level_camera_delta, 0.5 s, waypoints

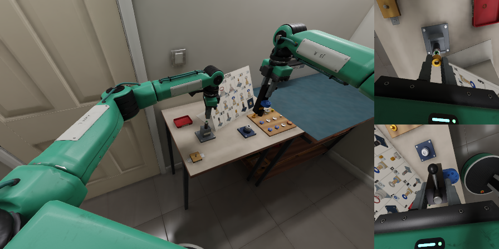R 338 317 545, 0 100 0, 23 0 -97, 32. L 105 466 571, 0 100 0, -6 0 100, 18. Base. Camera 625, 0 68 73, 100 0 0

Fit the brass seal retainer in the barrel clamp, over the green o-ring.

R500499500500500500489 L501532500500500500493 B500500500
